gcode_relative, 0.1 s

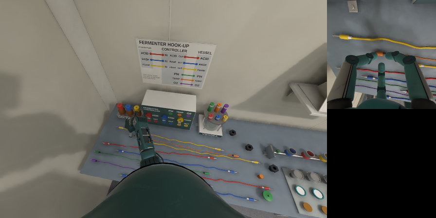R 530 216 56, 4 15 -99, -63 -76 -14, 24, tips 0 -20 152, 17 10 152, -18 10 152. Base. Camera 105 0 870, 61 -1 -79, -1 -100 0

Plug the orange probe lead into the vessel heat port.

G91 G1 X-1.1 Y-1.5 Z3.2 A2.8 B-1.7 C2.3 S16.4
